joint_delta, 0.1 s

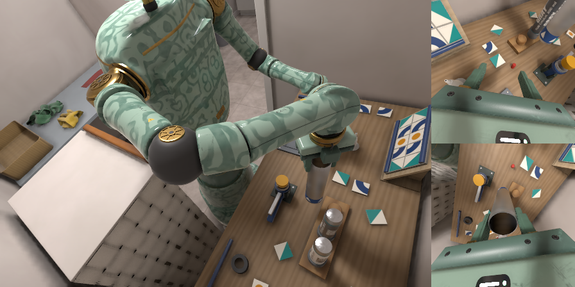R joints 101 24 -108 82 -109 91 -94, 522 -128 314, 1 0 -100, 84 55 1, 51. L joints 22 19 -29 87 66 -59 162, 521 89 139, 46 -60 -65, -79 -62 1, 70. Torso joints 418. Base. Camera 546 -448 843, -48 43 -77, 85 46 -27

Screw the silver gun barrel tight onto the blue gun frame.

R533552496626498508486489 L500500500500499500501500 B500500500
